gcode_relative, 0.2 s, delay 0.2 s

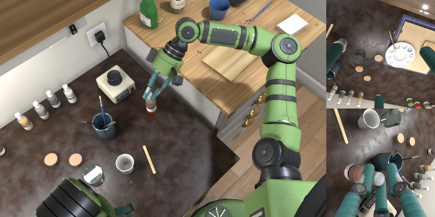R 424 -414 1000, 47 53 -71, 47 53 71, 20. L 477 -5 1154, 0 0 -100, 0 100 0, 102. Camera 348 53 1775, 3 -48 -88, -100 -5 -1

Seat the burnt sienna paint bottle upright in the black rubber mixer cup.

T1 G91 G1 X25.1 Y-25.8 Z-1.4 A-0.2 B-0.4 C-6.5 S0.0
